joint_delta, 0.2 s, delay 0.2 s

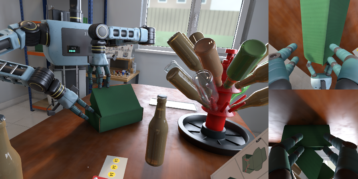R joints 51 61 -70 110 -74 52 31, 422 -105 816, 1 72 -69, -100 1 0, 46, tips 19 -31 131, 19 31 131, -19 32 131, -19 -32 131. L joints 96 15 -90 104 -87 90 88, 387 -26 922, 5 0 -100, 100 -1 5, 74, tips 18 45 131, 19 -45 131, -19 -45 131, -19 45 131. Torso joints 622. Base. Camera 1085 -387 1136, -74 61 -29, 61 79 7

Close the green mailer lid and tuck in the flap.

R500491491493486504508501t500500500i500501500m500497501r500503500 L495497495478495496481501t500500500i500501500m500500500r500500500 T499
